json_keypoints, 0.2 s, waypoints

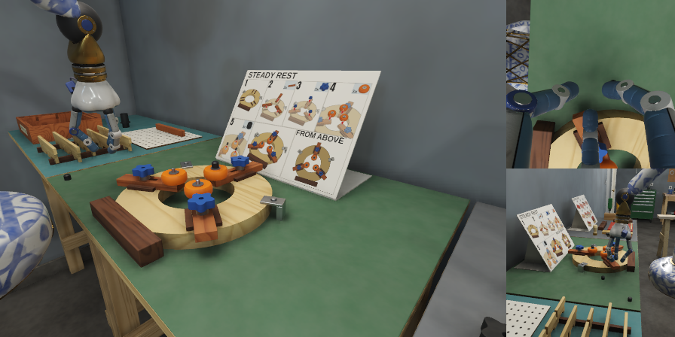R 376 135 110, 4 17 -98, 96 -30 -1, 30, tips 0 -23 146, 20 11 147, -20 11 147. Base. Camera 191 -551 279, 65 67 -35, 71 -70 -1
{"arm": {"points": [371.0, 114.7, 227.9, 352.4, 142.1, 109.8, 400.2, 127.3, 109.5], "thumb": [0.0, -23.0, 146.4], "index": [19.8, 11.3, 146.8], "middle": [-20.2, 11.3, 146.7]}, "base": [0.0, 0.0, 0.000]}

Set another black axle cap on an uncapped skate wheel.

{"arm": {"points": [317.9, 189.8, 217.1, 298.6, 216.8, 98.9, 350.0, 219.8, 102.5], "thumb": [0.0, -23.1, 146.4], "index": [20.8, 12.3, 146.8], "middle": [-20.2, 12.3, 146.7]}, "base": [0.0, 0.3, 0.000]}
